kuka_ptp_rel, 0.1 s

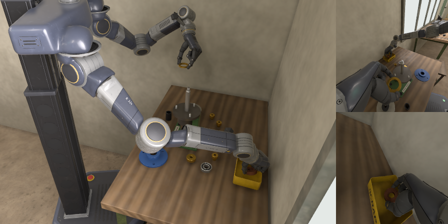R joints 35 60 -70 33 84 -45 -35, 672 -295 34, -3 10 -99, 94 35 0, 22, tips 15 24 123, 15 78 124, 6 45 63, -10 43 56, -22 42 51. L joints 37 60 -46 87 90 -98 -4, 461 106 306, -41 -29 -87, -59 81 1, 27, tips 15 -17 125, 15 -74 125, 6 -45 62, -11 -43 56, -22 -41 51. Torso joints 581. Base. Camera 248 -970 821, 11 81 -58, 99 -12 2

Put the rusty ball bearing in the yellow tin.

R: PTP_REL {A1 -0.16, A2 -0.17, A3 0.16, A4 -0.35, A5 0.09, A6 0.16, A7 -0.38}
R: GRIP(7.0)
L: GRIP(12.4)
